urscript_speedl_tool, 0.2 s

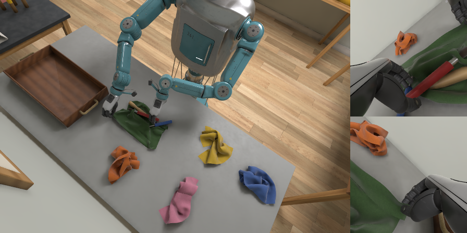R -243 962 514, -8 99 -11, -59 -14 -79, 0, tips 16 43 122, 21 56 124, 5 57 124. L -3 941 504, 0 100 0, 32 0 95, 36, tips 15 -21 124, 22 -73 125, 4 -73 125. Base. Camera 1792, 10 87 48, 99 -12 0

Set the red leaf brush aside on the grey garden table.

speedl(in_tool([0.000, 0.000, 0.000, 0.00, 0.00, 0.00]), a=5) # right
rq_move(254) # right
set_thumb([0.000, 0.000, 0.000]) # right
set_index([0.000, 0.000, 0.000]) # right
set_middle([0.000, 0.000, 0.000]) # right
speedl(in_tool([0.000, 0.001, 0.021, 0.00, 0.00, 0.00]), a=5) # left
rq_move(159) # left
set_thumb([0.000, 0.000, 0.000]) # left
set_index([0.000, 0.000, 0.000]) # left
set_middle([0.000, 0.000, 0.000]) # left
set_base([0.000, 0.000, 0.00])
